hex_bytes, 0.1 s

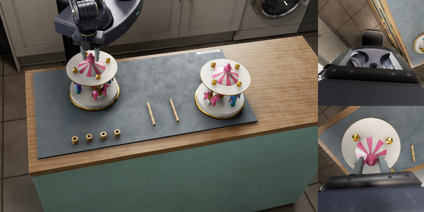R -210 1062 1132, 0 100 0, 99 0 -12, 40. L 70 853 1595, 0 100 0, -43 0 -90, 110. Base. Camera 1276, 4 76 64, 100 -6 0

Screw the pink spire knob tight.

7F98028057F67F7745FFF800800800800800800000800800800
